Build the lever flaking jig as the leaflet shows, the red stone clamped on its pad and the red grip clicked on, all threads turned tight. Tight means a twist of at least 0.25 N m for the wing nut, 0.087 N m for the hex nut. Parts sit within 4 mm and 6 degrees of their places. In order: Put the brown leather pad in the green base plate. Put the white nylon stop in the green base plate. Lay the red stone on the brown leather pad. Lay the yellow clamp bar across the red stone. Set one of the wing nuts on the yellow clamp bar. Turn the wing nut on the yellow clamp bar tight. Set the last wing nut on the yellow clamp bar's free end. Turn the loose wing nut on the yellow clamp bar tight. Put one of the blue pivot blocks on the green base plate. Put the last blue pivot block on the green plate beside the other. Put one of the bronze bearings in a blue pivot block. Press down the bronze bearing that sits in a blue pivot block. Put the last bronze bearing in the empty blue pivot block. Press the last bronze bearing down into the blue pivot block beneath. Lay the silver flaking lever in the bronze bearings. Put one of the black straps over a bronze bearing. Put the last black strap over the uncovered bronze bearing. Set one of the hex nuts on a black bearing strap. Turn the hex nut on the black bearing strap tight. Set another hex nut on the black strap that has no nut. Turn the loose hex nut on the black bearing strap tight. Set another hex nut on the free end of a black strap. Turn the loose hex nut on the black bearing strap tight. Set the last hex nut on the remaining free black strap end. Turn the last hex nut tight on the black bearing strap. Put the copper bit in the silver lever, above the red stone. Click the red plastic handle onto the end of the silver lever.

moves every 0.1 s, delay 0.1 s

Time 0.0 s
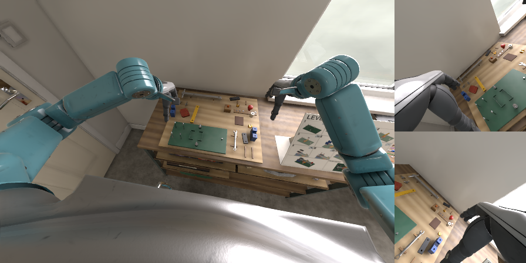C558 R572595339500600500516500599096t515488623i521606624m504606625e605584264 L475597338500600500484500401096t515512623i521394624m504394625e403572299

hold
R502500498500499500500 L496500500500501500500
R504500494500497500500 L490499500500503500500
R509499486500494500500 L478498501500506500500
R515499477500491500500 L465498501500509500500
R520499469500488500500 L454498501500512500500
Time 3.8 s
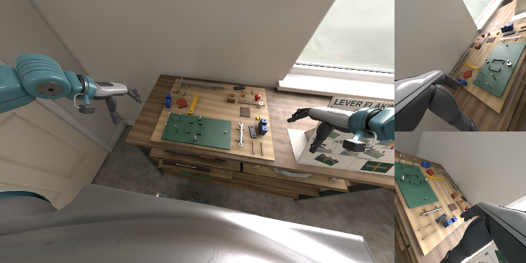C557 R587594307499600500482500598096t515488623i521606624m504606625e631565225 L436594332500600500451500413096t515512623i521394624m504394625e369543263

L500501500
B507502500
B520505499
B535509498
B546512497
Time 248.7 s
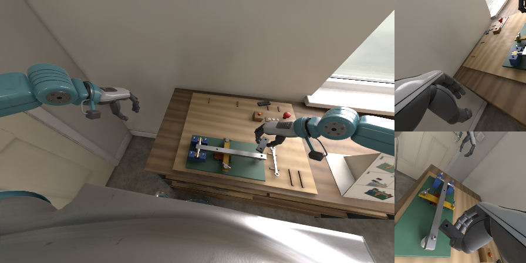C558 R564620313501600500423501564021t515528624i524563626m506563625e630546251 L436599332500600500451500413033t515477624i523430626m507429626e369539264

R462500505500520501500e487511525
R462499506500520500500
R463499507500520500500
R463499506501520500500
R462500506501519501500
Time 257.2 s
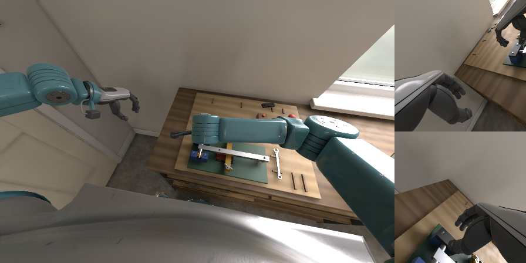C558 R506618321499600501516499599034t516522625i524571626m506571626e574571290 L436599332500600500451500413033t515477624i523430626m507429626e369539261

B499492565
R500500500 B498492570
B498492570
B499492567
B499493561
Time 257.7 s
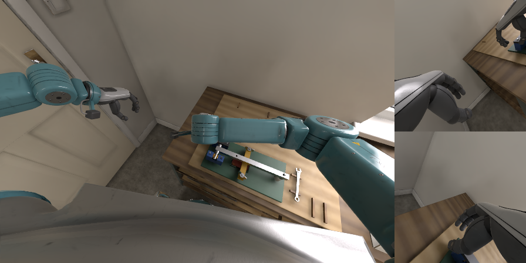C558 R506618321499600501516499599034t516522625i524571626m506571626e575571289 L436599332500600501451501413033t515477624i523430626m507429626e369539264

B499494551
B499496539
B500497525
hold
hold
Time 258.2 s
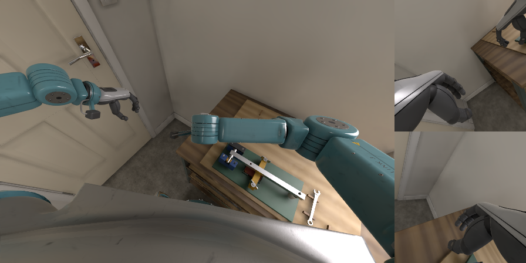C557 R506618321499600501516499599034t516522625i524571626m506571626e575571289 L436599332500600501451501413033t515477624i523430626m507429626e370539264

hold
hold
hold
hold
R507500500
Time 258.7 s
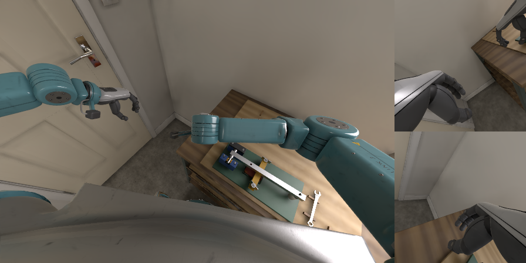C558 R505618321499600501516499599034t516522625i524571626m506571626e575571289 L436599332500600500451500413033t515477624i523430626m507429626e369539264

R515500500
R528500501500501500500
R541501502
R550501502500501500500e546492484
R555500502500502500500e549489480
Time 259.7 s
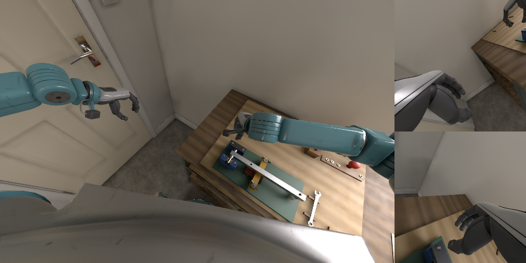C558 R549618323499600501519500598034t516522625i524571626m506571626e615563269 L436599332500600500451500413033t515477624i523430626m507429626e369539264

R556501502500502499500
R557500502
R557501502500502500500
R557501502
R556500502500502500500e516483470
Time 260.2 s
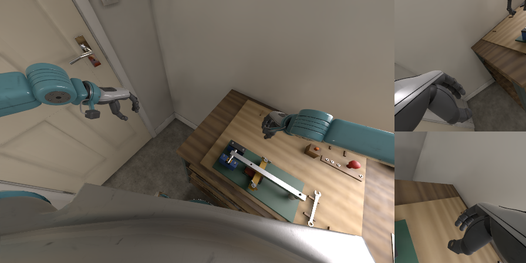C558 R579618324499600501522499597034t516522625i524571626m506571626e629555250 L436599332500600500451500413033t515477624i523430626m507429626e369539264

R556500502e512483474
R556500503
R557501502500501500500
R557501502500502499500
R557500502500502499500
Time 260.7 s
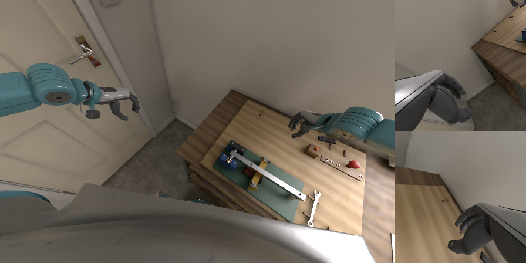C558 R609619326499600501524500597034t516522625i524571626m506571626e634549237 L436599332500600500451500413033t515477624i523430626m507429626e369539264

R556500503500502500500
R556500503500502500500
R557500502
R557500502500501499500
R556501502500502499500
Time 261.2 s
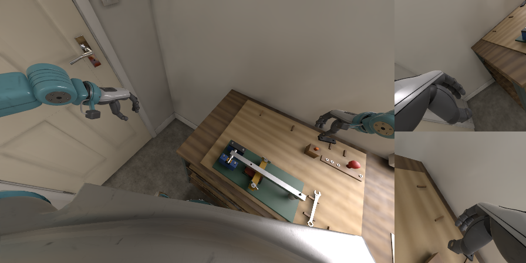C558 R639619327499600500527500596034t516522625i524571626m506571626e634548235 L436599332500600500451500413033t515477624i523430626m507429626e369539264

R553504502
R548508502500501500500e496505516
R534517501
R519524501
R507525500
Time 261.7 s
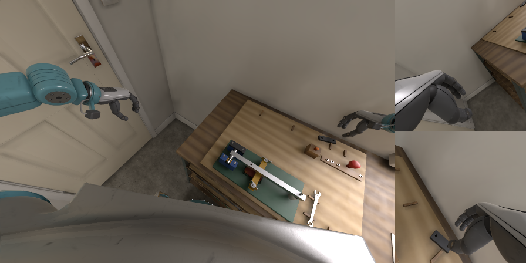C558 R662624328499600500529500596034t516522625i524571626m506571626e632552242 L436599332500600500451500413033t515477624i523430626m507429626e369539264

R502519500
R500510500
hold
R500500500
hold
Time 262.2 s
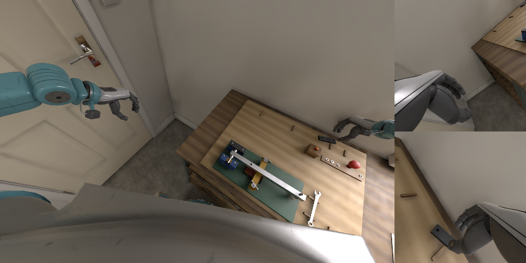C558 R663630328500600500529500596034t516522625i524571626m506571626e631554244 L436599332500600500451500413033t515477624i523430626m507429626e369539264

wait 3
R499503501t499497500i500503500m501503500
R497508501
R494515502500501500500
R493519501
R494519501
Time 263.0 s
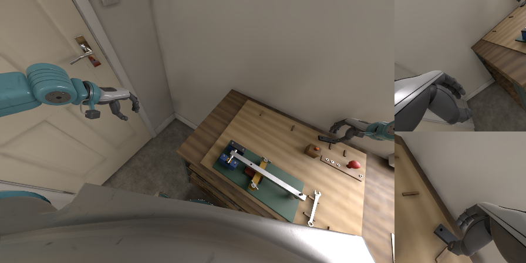C558 R661636329500600500530500595039t515519625i524574626m507574626e630557246 L436599332500600500451500413033t515477624i523430626m507429626e369539264

R497518501
R499514500
R500510500
R501505500
hold
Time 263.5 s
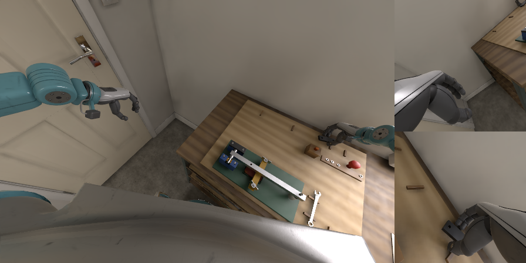C558 R660642329500600500530500595040t515519625i524574626m507574626e628561248 L436599332500600500451500413033t515477624i523430626m507429626e369539264

hold
Rt500506500i499496500m500496500
Rt500508500i499494500m500494500
Ri500494500
Rt500509499i500494500m500494500
Rt500509499i500494500m500494500
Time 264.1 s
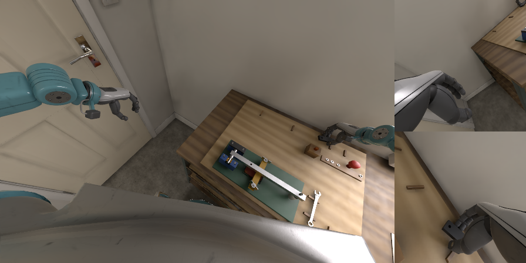C557 R660642329500600500530500595031t515523625i524569626m507569626e628561248 L436599332500600500451500413033t515477624i523430626m507429626e369539264

Ri500494500m500494500
Rt500502499
Rt501508498i499496499m499496498
Rt502515496i499494498m499494497
R499501499499500500500t502520494i499492497m499492496
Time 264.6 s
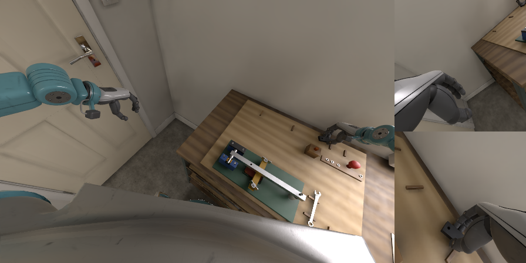C558 R661642329500600501530500595023t515526625i524563626m507564626e628561248 L436599332500600500451500413033t515477624i523430626m507429626e369539264

hold
R500501500i499491497m500491497
hold
hold
R500496500
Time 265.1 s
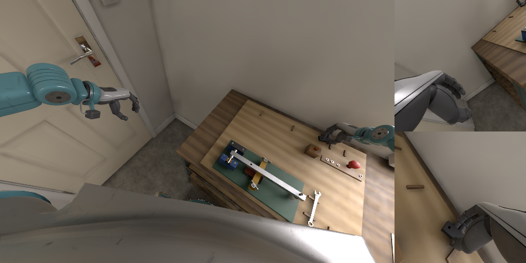C558 R660642329500600500530500595021t515528624i524563626m507564626e628561248 L436599332500600500451500413033t515477624i523430626m507429626e369539264

R499489500
R500477500
R500466500
R497456500e510474486
R491452500
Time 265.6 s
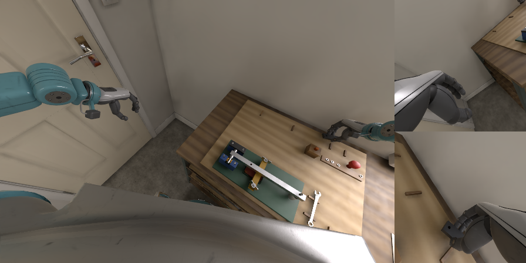C558 R660631329500600500530500595021t515528624i524563626m507564626e632553243 L436599332500600500451500413033t515477624i523430626m507429626e369539264

R474464497500499500500
R457481495
R447493494500499500500
R444498494500499500500
R443500494500498501500
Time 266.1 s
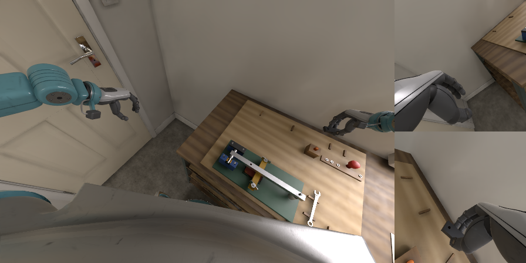C558 R644619327501600500529500596021t515528624i524563625m507564626e634547235 L436599332500600500451500413033t515477624i523430626m507429626e369539264

R443500495500498501500
R444500494
R444501494500499501500
R444501494500498501500e497504513
R444500494
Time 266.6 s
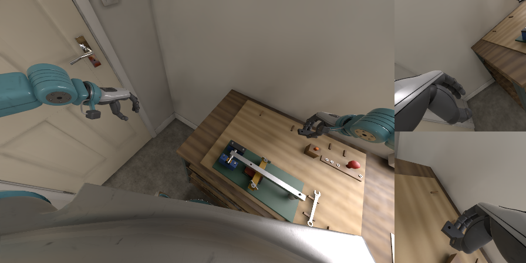C558 R615619324500600500527500596021t515528624i524563625m507564626e634548235 L436599332500600500451500413033t515477624i523430626m507429626e369539264

R444499494500499500500
R444500494499499500500
R445501494499498500500
R445500494e487513530
R444500494500498501500e483513533
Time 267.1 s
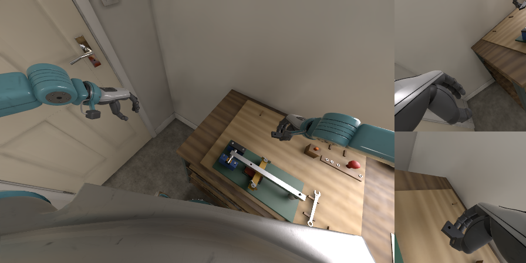C558 R582619320500600500524500597021t515528624i524563625m507564626e629555250 L436599332500600500451500413033t515477624i523430626m507429626e369539264

R444500494e479515536
R444501493500498500500e474517537
R444500494e469518538
R444500494500498500500e465518537
R445500494e461518535
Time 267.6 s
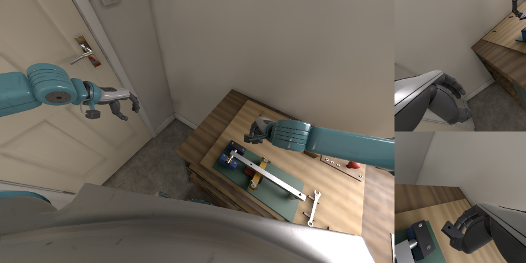C558 R553619317500600500521500598021t515528624i524563625m507564626e614564269 L436599332500600500451500413033t515477624i523430626m507429626e369539264

R445500494e457516533
R444500494500499500500e453515531
R444500493500498500500e450514527
R444500494e449512522
R444500494500498501500e447510518
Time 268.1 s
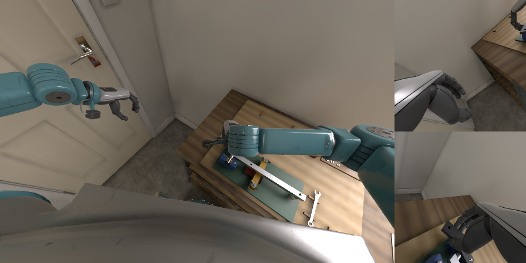C558 R526619313500600500519500598021t515528624i524563625m507564626e595570282 L436599332500600500451500413033t515477624i523430626m507429626e369539264

R445500494e447509514
R449500494500498500500e449507510
R455499495t503518495i498490497m499490496e455504506
R467500496e467502503
R479500497
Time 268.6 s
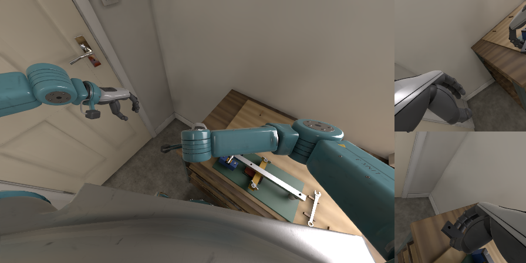C558 R497619310500600500516500599021t515528624i524563625m507564626e565574289 L436599332500600500451500413033t515477624i523430626m507429626e369539264

R490500499
hold
hold
hold
B500500496
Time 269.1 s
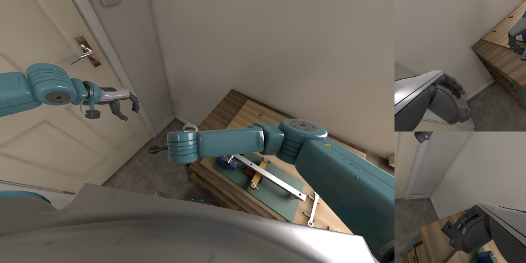C558 R493619310500600500516500599021t516528624i524563625m507563626e562574289 L436599332500600500451500413033t515477624i523430626m507429626e369539264

B499500486
B498501472
Rt501518495 B497501457
B496501445
B495501437
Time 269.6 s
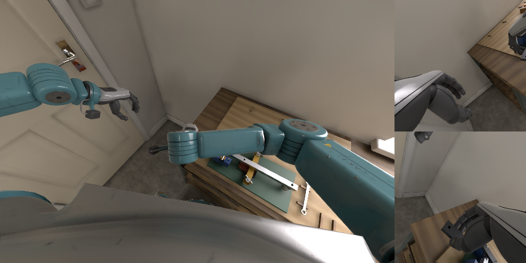C558 R493619310500600500516500599021t516528624i524563625m507563626e561574290 L436599332500600500451500413033t515477624i523430626m507429626e369539262

B495501431
B495502429
B495502431
B496501436
B497501445
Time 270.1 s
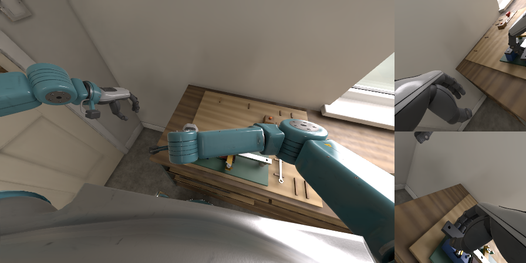C558 R493619310500600500516500599021t515528624i524563625m507563626e561574291 L436599332500600500451500413033t515477624i523430626m507429626e368539261

B497501456
B497501468
B499500483
hold
hold
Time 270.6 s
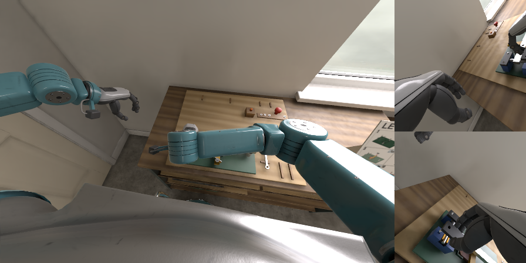C558 R493619310500600500516500599021t515528624i524563625m507563626e562574289 L436599332500600500451500413033t515477624i523430626m507429626e369539264

hold
hold
hold
hold
R498502500500499500500
R496504499t500518495
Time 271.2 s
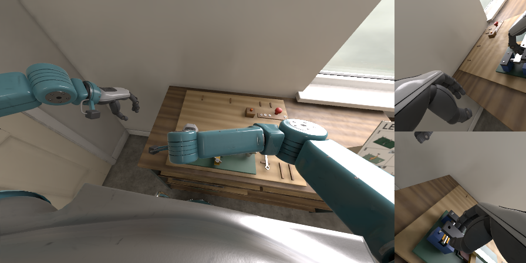C558 R493619310500600500516500599021t515528624i524563625m507563626e562574289 L436599332500600500451500413033t515477624i523430626m507429626e369539264

R497505499500499500500
R499506500
R500504500
hold
hold
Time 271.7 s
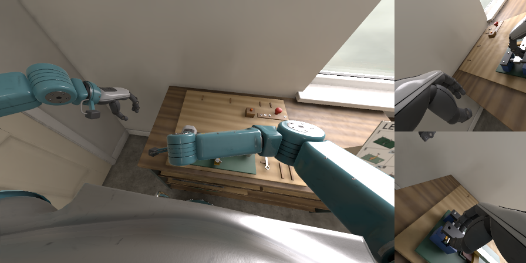C558 R492621309500600500515500599021t514528624i524563625m507563626e562575288 L436599332500600500451500413033t515477624i523430626m507429626e369539264

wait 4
R500501500
R500504501
R499505501
R499506501
R500506500
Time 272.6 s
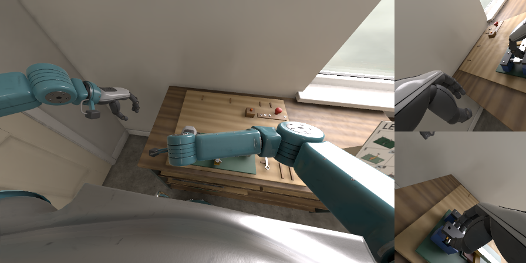C558 R492623310500600500515500599021t514528624i524563625m507563626e562576288 L436599332500600500451500413033t515477624i523430626m507429626e369539264

R500506500e500506496
R500505500e499507496
R500506500
R500506500
R500506500t503518495
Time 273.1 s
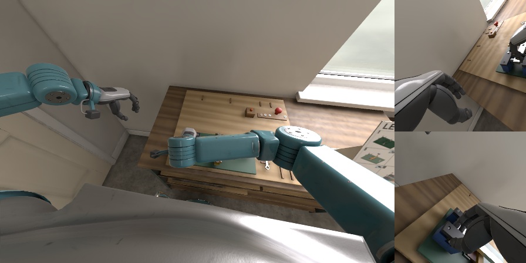C558 R492626310500600500515500599021t514528624i524563625m507563626e562578286 L436599332500600500451500413033t515477624i523430626m507429626e369539264

R500505500
R500505500
R500505500
R500500500
hold
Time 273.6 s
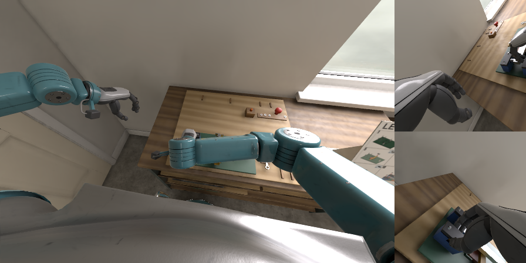C557 R492628310500600501515499599021t515527625i524563625m507563625e561579286 L436599332500600500451500413033t515477624i523430626m507429626e369539264

hold
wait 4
R500501500
R500503500
R500505500
R500506499
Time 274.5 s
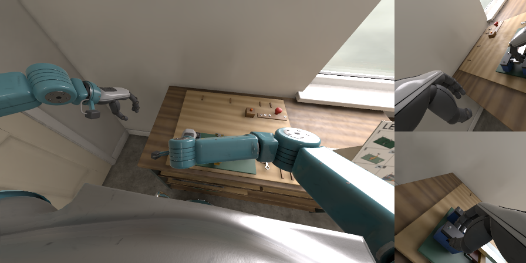C558 R492628310500600500515500599021t515527625i524563625m507563625e562579286 L436599332500600500451500413033t515477624i523430626m507429626e369539264

R500506499
Rt501519495m500493498
R500505499
hold
hold
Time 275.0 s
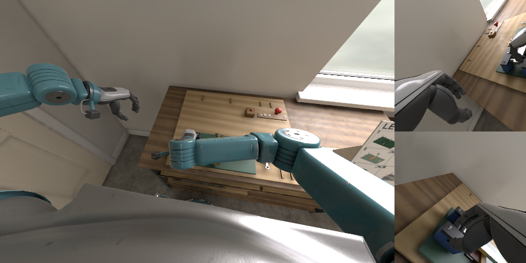C557 R492628310500600501515499599021t515527625i524562625m507562624e562580286 L436599332500600500451500413033t515477624i523430626m507429626e369539264

R500500500500500500500
hold
hold
hold
hold
R500500500
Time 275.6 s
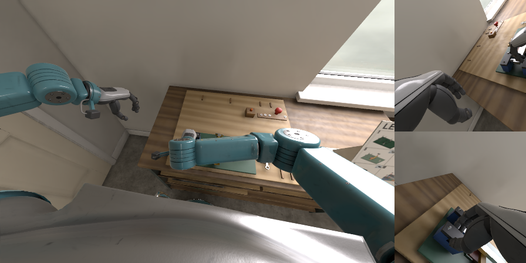C557 R492628310500600501515499599021t515527625i524562625m507562625e562580286 L436599332500600500451500413033t515477624i523430626m507429626e369539264

hold
hold
hold
Rt501514497i499494498m499495498
Rt500504499i500498499m500498499
Rt500499500i500501500m500501500
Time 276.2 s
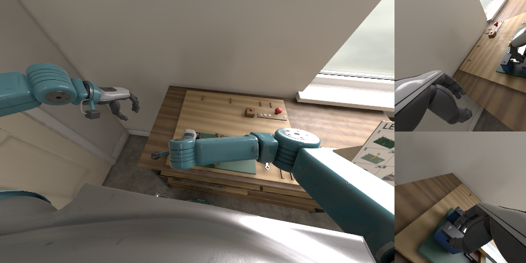C558 R492628310500600501515499599021t515526625i524562625m507563625e562580286 L436599332500600500451500413033t515477624i523430626m507429626e369539264

Rt500499500i500501500m500501500
Rt500499500i500502500m500502500
Rt500498500i500503500m500503500
Rt500495499i500506500m500508500
Rt500497499i500506500m500508500
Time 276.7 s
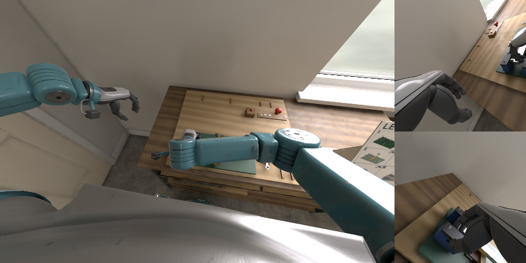C558 R492628310500600501515499599026t515524625i524565625m507565625e562580286 L436599332500600500451500413033t515477624i523430626m507429626e369539264

Rt501500499m499507500
hold
Rm500500501
Ri500502501m500499501
Ri500503501
Rt500500501
Rm500499500
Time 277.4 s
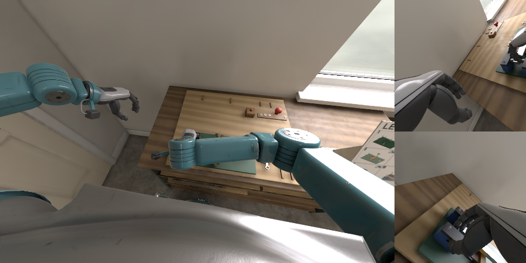C557 R492628310500600501515499599033t515522624i523569625m506572625e562580286 L436599332500600500451500413033t515477624i523430626m507429626e369539264

R500499500499500500500
R500496500i501504500
R500487500499500500500
R500480500i500499500
R500481500
R500487500
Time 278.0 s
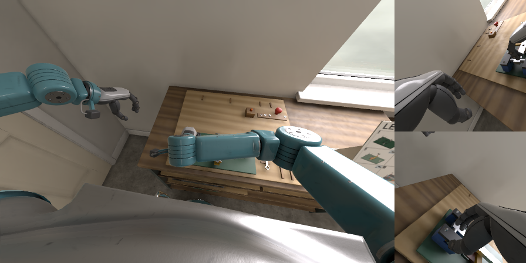C558 R492622310500600500515500599034t515522625i524572626m506571625e562578287 L436599332500600500451500413033t515477624i523430626m507429626e369539264

hold
R499498500
hold
hold
hold
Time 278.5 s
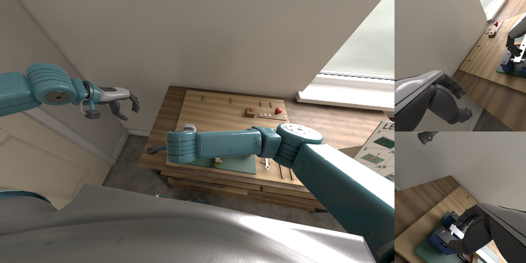C558 R492619310500600500515500599034t515522625i524571626m506571625e561577287 L436599332500600500451500413033t515477624i523430626m507429626e369539264

Rt500499500i500502500m500499499
Rt499491501i498511502m499488492
Rt500479501i496524501m499478477
Rt500471499i494529498m499478463
Rt501474497i496522496m499485462
Rm501494474
Ri496505498m501499489
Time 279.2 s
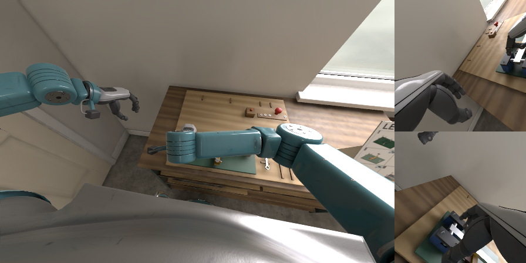C558 R492619310500600500515500599067t515492624i519603625m505544583e561577287 L436599332500600500451500413033t515477624i523430626m507429626e369539264

Rm501500495
hold
hold
R506500503500501500500t500503501i500490502
R512500507500502500500t500509501i500484502
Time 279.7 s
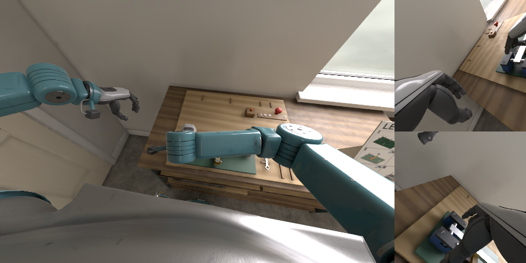C558 R492619310500600500515500599072t516488623i515606623m506544575e562577287 L436599332500600500451500413033t515477624i523430626m507429626e369539264

R523501513500503500500t500511501i500483496
R533501518500504500500t500512500i500487490e530494501
R542501522500504500500t500510497i501488483e537492499
R546501525500505500500t499511491i501490487e539492496
R547501525500505500500t500513483i501490493e538492493
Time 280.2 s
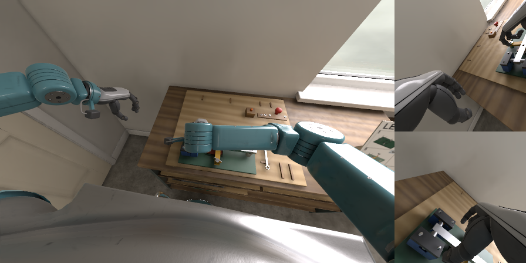C558 R508620319500600500521500598042t516505623i516579611m506544575e578574287 L436599332500600500451500413033t515477624i523430626m507429626e369539264

R547501526500505500500i501490498e536492492
R548501526500505499500t501510491i502488500e534491491
R548501526500506499500t501510497i501489500e531491490
R547501525500506500500t501510499i500495500e529491489
R547502525501505500500t501510499i500497500e526491489
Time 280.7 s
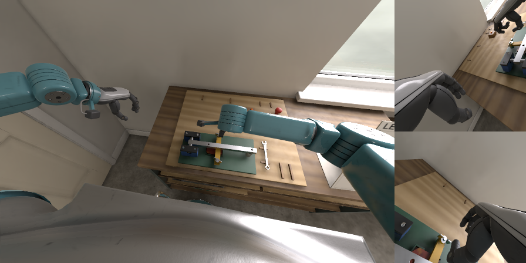C558 R533620332500600499531501595016t517522607i518563608m506544575e595570282 L436599332500600500451500413033t515477624i523430626m507429626e369539264

R547501526501505500500i500498500
R548501526500505500500i500499500
R548501525500506500500t500498499i501496498m500500499
R547501526500506500500t500499500i500499500m499500500
R547501526500505500500t500502500m499500500
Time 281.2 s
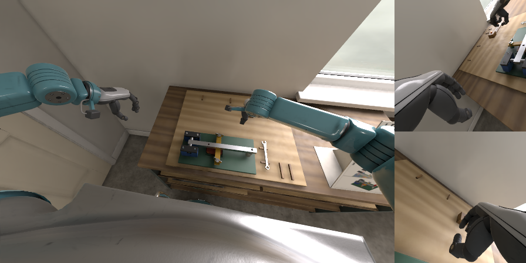C558 R558621346500600499540501592008t517529606i518560607m506543574e605566276 L436599332500600500451500413033t515477624i523430626m507429626e369539264

R547501526501505500500t500503499i500498499m500500499e510491496
R547501525501505500500t500501500i500501500m501500500
R547501525501505499500t500501500i500499500
R544504524500505499500t501504499i501497499m500500499
R540508521500505500500t500501500i500499500m500500501
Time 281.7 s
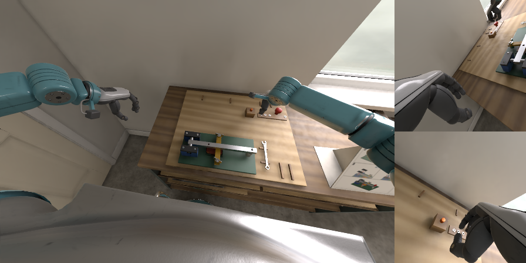C558 R583622359500600500548500587005t517532606i518560607m507543574e608563276 L436599332500600500451500413033t515477624i523430626m507429626e369539264

R528517515t500501501i500502501
R516524508501502500500i499503501
R506523503
R501517501
R499509500
